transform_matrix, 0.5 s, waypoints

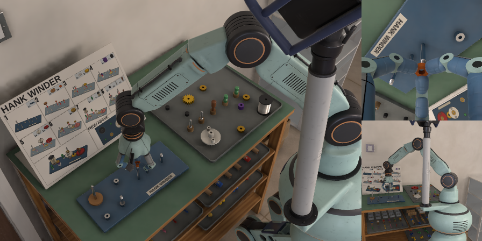R 328 432 92, -1 0 -100, 97 26 -1, 13, tips 0 -15 132, 13 7 132, -12 7 131. Base. Camera -310 821 1162, 49 -43 -76, -66 -75 0
matrix: -0.261 0.965 -0.007 0.328 0.965 0.261 -0.004 0.432 -0.002 -0.008 -1.000 0.092; gripper: 0.013; thumb: 0.000 -0.015 0.132; index: 0.013 0.007 0.132; middle: -0.012 0.007 0.131
base: 0.000 0.000 0.000

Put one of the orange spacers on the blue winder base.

matrix: -0.261 0.965 -0.007 0.330 0.965 0.261 -0.004 0.433 -0.002 -0.008 -1.000 0.084; gripper: 0.000; thumb: 0.000 -0.012 0.130; index: 0.007 0.004 0.128; middle: -0.007 0.004 0.128
